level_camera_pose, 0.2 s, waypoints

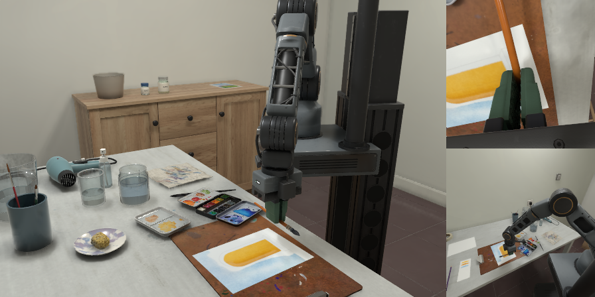R 115 408 788, 0 100 0, 90 0 44, 6. Camera 469, 0 31 95, 100 0 0
R529602447500600500590500544006

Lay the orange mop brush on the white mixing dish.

R528601447500600499590500544006
